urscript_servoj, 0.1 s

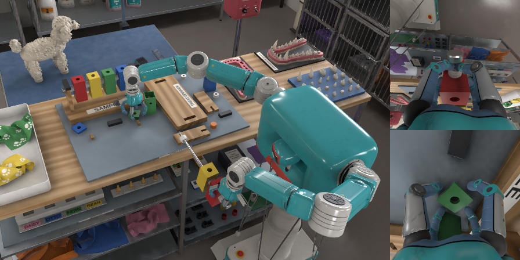R joints 80 72 -92 45 -69 80 -73, 523 -608 29, 0 0 -100, -49 -87 0, 63, tips 0 -38 123, 38 0 123, 0 38 123, -38 0 123. L joints 112 49 -93 106 -65 61 124, 425 56 132, 3 -26 -96, 64 75 -18, 36, tips 0 10 121, 10 0 123, 0 -40 122, -40 0 122. Torso joints 388. Base. Camera 949 736 1256, -36 -63 -69, -89 44 6
servoj([1.3891, 1.2586, -1.6021, 0.7868, -1.2103, 1.3892, -1.2826]) # right
rq_move(128) # right
set_thumb([0.000, -0.038, 0.123]) # right
set_index([0.038, 0.000, 0.123]) # right
set_middle([0.000, 0.038, 0.123]) # right
set_ring([-0.038, 0.000, 0.123]) # right
servoj([1.9514, 0.8514, -1.6241, 1.8480, -1.1330, 1.0601, 2.1626]) # left
rq_move(182) # left
set_thumb([0.000, 0.010, 0.121]) # left
set_index([0.010, 0.000, 0.123]) # left
set_middle([0.000, -0.040, 0.122]) # left
set_ring([-0.040, 0.000, 0.122]) # left
set_torso([0.388])
set_base([0.000, 0.000, 0.0000])

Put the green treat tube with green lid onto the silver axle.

servoj([1.3891, 1.2597, -1.6022, 0.7886, -1.2104, 1.3887, -1.2818]) # right
rq_move(147) # right
set_thumb([0.000, -0.034, 0.123]) # right
set_index([0.033, 0.000, 0.123]) # right
set_middle([0.000, 0.034, 0.123]) # right
set_ring([-0.034, 0.000, 0.123]) # right
servoj([1.9481, 0.8598, -1.6200, 1.8537, -1.1323, 1.0514, 2.1603]) # left
rq_move(212) # left
set_thumb([0.002, -0.012, 0.106]) # left
set_index([-0.028, 0.008, 0.086]) # left
set_middle([0.009, 0.001, 0.101]) # left
set_ring([0.002, 0.005, 0.099]) # left
set_base([0.000, 0.000, -0.0003])
